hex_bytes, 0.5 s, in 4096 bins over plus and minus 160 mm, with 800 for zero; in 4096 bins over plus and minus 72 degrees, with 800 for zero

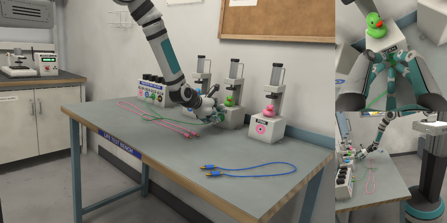R 240 292 1052, 71 45 54, -20 87 -45, 23, tips 0 -22 147, 21 -6 146, 10 15 144, -10 14 144, -21 -7 146. Base. Camera 358, 2 27 96, 100 -7 0

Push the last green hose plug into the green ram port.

7FB7FF7CF800800800CFA80080080080080080083082182B7E283B8288008008007FC8017FF
